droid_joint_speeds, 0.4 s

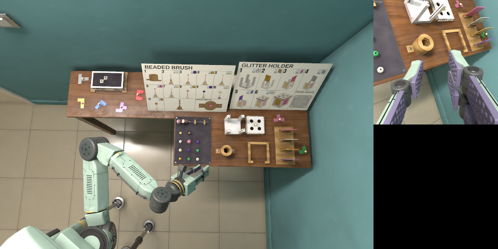R joints -47 96 60 133 -69 -89 70, 693 -159 243, 72 -25 -64, 20 -82 54, 30. Torso joints 607. Base. Camera 650 -97 1296, 15 10 -98, 62 -79 1

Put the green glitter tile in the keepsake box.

[0.00, 0.00, -0.01, 0.01, 0.00, 0.00, 0.00, 0.75, 0.000, 0.122, -0.089, -0.045]
